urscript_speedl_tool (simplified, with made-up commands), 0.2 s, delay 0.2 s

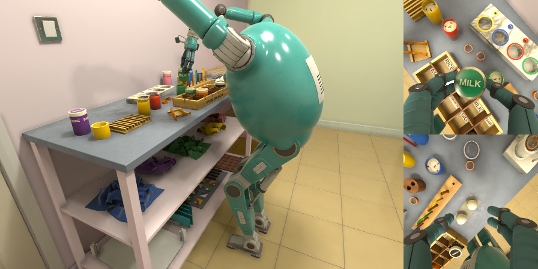R 116 123 1517, 1 100 1, 97 -1 24, 60, tips 0 -39 145, 12 38 146, -12 38 147. L -94 164 1167, -32 94 -12, -35 0 94, 48, tips 0 33 145, 12 -32 147, -12 -33 147. Base. Camera 1167, -1 41 91, 100 3 0

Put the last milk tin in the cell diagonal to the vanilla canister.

right: speedl(in_tool([0.000, 0.000, 0.000, 0.00, 0.00, 0.00]), a=5)
right: rq_move(133)
right: set_thumb([0.000, 0.000, 0.000])
right: set_index([0.000, 0.000, 0.000])
right: set_middle([0.000, 0.000, 0.000])
left: speedl(in_tool([-0.207, 0.045, -0.015, 0.01, 0.02, 0.00]), a=5)
left: rq_move(187)
left: set_thumb([0.000, 0.000, 0.000])
left: set_index([0.000, 0.000, 0.000])
left: set_middle([0.000, 0.000, 0.000])
set_base([0.000, 0.000, 0.00])
